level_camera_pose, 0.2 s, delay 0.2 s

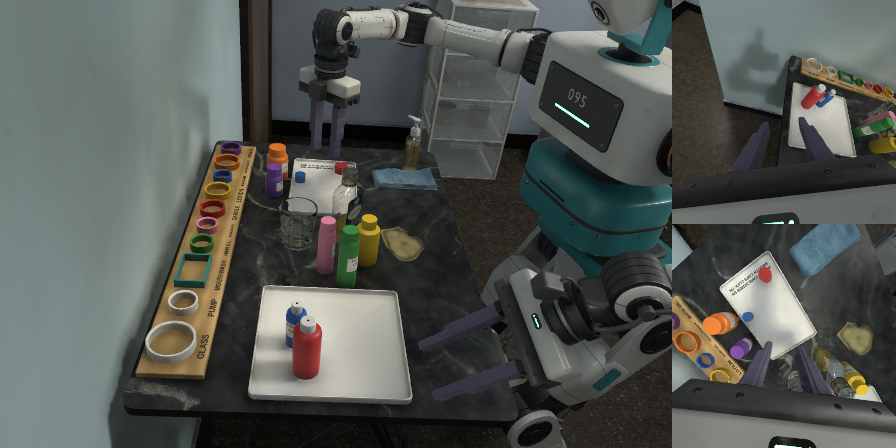R 15 564 1115, 0 100 -1, 74 0 -67, 44. L 170 560 500, -69 71 15, -22 -40 89, 54. Base. Camera 710, 4 56 82, 100 -7 0
R504641529500600499574500433044 L542640375431571515478460589054 B500500500

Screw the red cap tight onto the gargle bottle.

R504644529500600499578500438044
